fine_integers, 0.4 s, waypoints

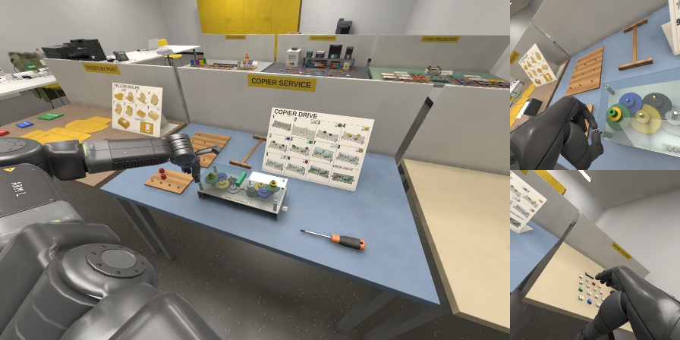R 405 -411 223, 42 2 -91, 91 5 42, 96, tips 15 -12 123, 21 106 124, 4 106 125, -13 107 122, -28 104 102. L 372 564 108, -5 -2 -100, -63 -78 4, 0, tips 17 -34 107, 19 -53 109, 7 -44 67, -10 -42 60, -22 -41 54. Base. Head 37 38. Camera 77 52 596, 61 47 -64, 60 -80 -2
40482,-41111,22287,19347,20334,4490,9600,1502,-1208,12306,2110,10566,12424,396,10634,12532,-1254,10672,12162,-2816,10438,10221,37239,56366,10760,29341,-10338,-579,0,1732,-3447,10676,1874,-5331,10886,675,-4367,6688,-1026,-4178,5969,-2193,-4056,5436,0,0,0,6450,6621

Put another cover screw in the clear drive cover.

40476,-41127,22282,19347,20334,4490,9600,1492,-1200,12307,2113,10562,12425,393,10631,12533,-1256,10666,12164,-2816,10434,10224,37309,56404,10460,29341,-10346,-583,0,1776,-3828,10506,1887,-5010,10724,672,-4375,6710,-1039,-4192,5928,-2094,-4035,5378,7,-3,-2,6445,6624
